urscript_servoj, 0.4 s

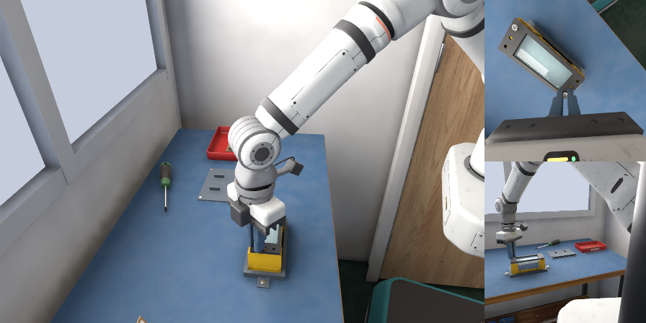R joints -43 45 86 0 49 160, 510 417 880, 0 -1 -100, -89 46 0, 8. Torso joints 493. Camera 318 852 1371, 38 -76 -54, -90 -43 -3
servoj([-0.7473, 0.7908, 1.4957, -0.0029, 0.8619, 2.7974])
rq_move(237)
set_torso([0.493])

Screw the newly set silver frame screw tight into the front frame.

servoj([-0.7467, 0.7915, 1.4949, -0.0019, 0.8620, 2.8873])
rq_move(202)
